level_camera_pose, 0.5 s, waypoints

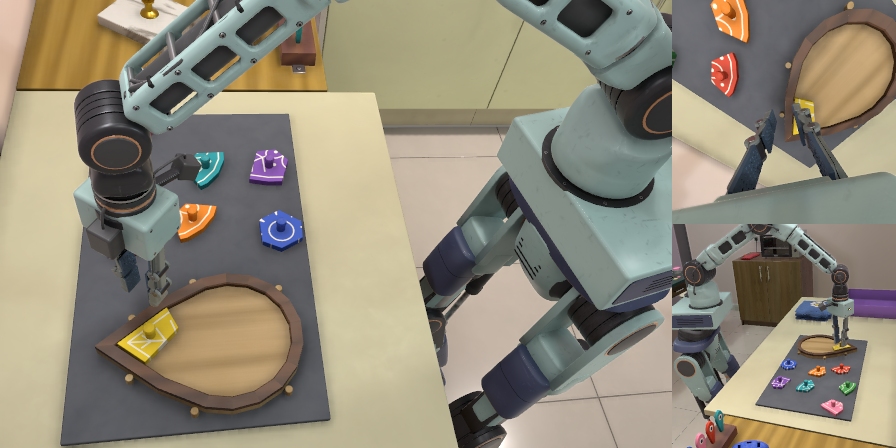R -158 741 436, -1 100 -1, 89 0 -46, 30. Base. Camera 827, 10 80 60, 99 -12 0
R460685359499600499589500454030 B500500500

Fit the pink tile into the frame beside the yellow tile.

R451685399494600497546500411030
